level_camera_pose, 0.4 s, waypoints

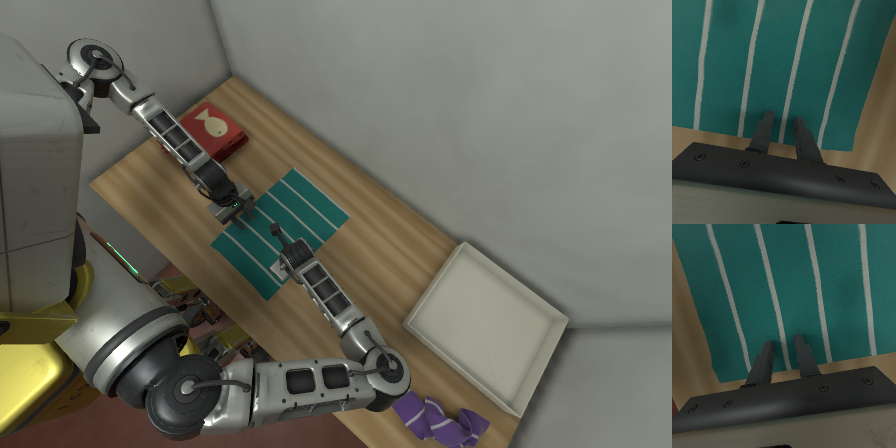R -77 853 199, -21 96 18, 67 1 74, 29. L -204 851 314, 21 96 -19, -67 0 -74, 29. Base. Camera 1653, 7 94 35, 100 -8 0
R481713300479596518567501574029 L449713329521596481433500426029 B500500500

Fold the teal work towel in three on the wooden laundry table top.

R481714300479596518567500574029 L449715329521596481433500426029
